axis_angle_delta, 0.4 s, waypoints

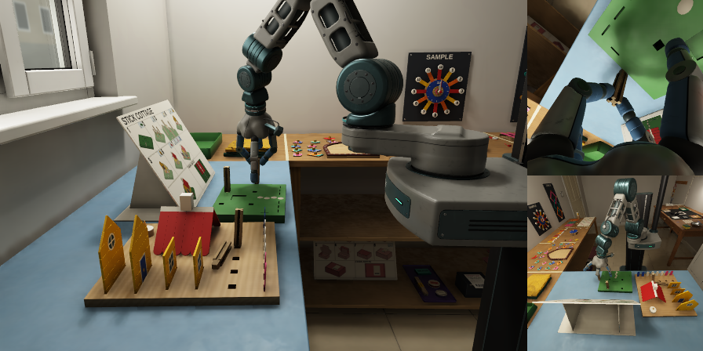R 484 -331 97, 2 -29 -96, 100 0 2, 10, tips 0 -15 157, 97 0 156, 0 15 157, -97 0 156. Base. Camera 376 774 382, 8 -95 -29, -100 -8 -1

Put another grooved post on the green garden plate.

position: 0.0 -0.1 0.9; gripper: 0.0; thumb: 0.0 0.8 -0.4; index: 0.0 0.0 0.0; middle: 0.0 -1.3 -0.7; ring: 0.1 0.0 0.0
base: 0.0 0.0 0.0
